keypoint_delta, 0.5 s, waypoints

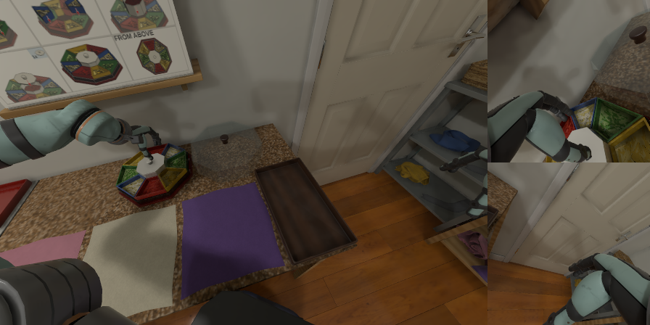R 376 288 162, 0 100 0, 33 0 94, 81, tips 13 -10 103, 18 89 104, 3 89 105. L -321 345 380, 0 100 2, -1 2 -100, 52, tips 13 -7 105, 17 -71 105, 3 -72 105. Base. Head 20 36. Camera 1264, -6 75 66, 100 8 0

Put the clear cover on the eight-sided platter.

R501500500500501501499501501 L694491556498499490495502499t500500500i500500500m500500500 B500500500
